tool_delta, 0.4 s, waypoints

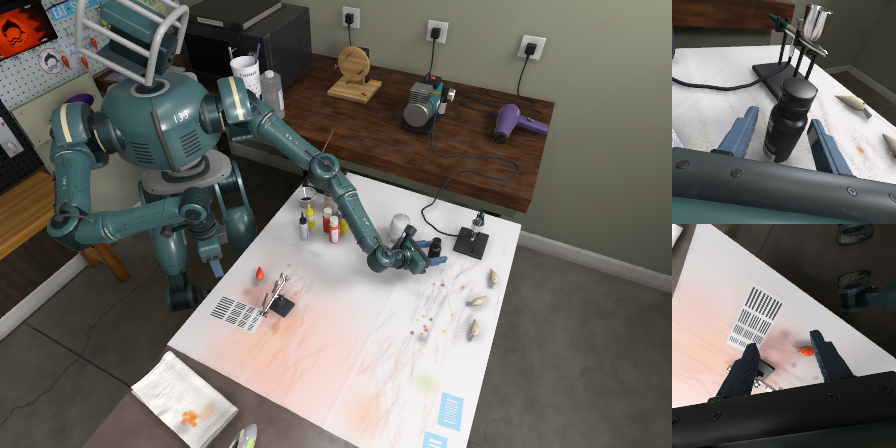R -323 821 643, -1 100 0, -35 0 94, 59. L 285 932 763, 85 35 40, 43 0 -90, 57. Camera 1723, -1 73 69, 100 2 0

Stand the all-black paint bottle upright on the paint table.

R500500500 L513500449500500500508
